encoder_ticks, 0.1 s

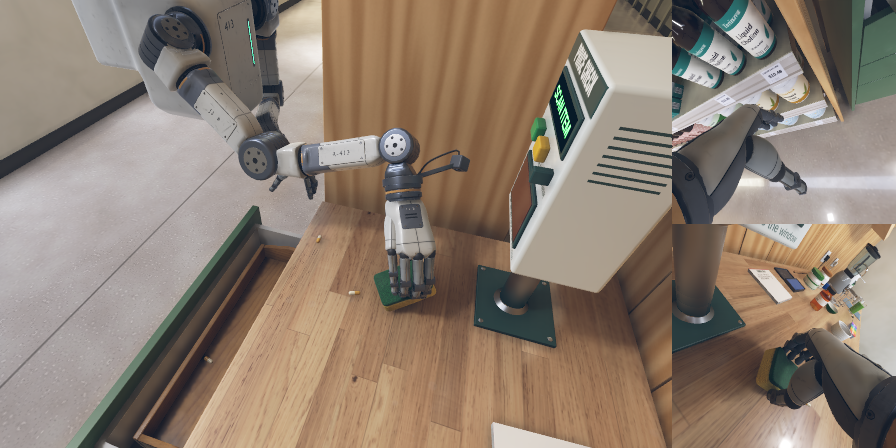R joints 49 13 -10 61 -22 -88 62, 593 -347 202, 6 -9 -99, 41 -91 11, 60, tips 15 9 124, 21 86 125, 4 83 125, -13 82 122, -28 86 110. L joints -6 14 -66 115 -24 -100 82, 194 6 21, -24 -4 -97, -91 -34 24, 96, tips 15 12 123, 21 -106 124, 4 -106 125, -13 -107 122, -28 -104 102. Torso joints 636. Camera 588 -771 706, -23 69 -69, 95 32 1
2605,2199,1937,2745,1798,1042,2751,60,15,9,124,21,86,125,4,83,125,-13,82,122,-28,86,110,1976,2203,1293,3358,1772,905,2982,96,15,12,123,21,-106,124,4,-106,125,-13,-107,122,-28,-104,102,636

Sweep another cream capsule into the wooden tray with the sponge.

2614,2189,1932,2701,1792,1071,2771,77,15,2,124,21,93,125,4,94,125,-13,91,121,-27,91,108,1976,2202,1293,3358,1772,905,2981,96,15,12,123,21,-106,124,4,-106,125,-13,-107,122,-28,-104,102,636
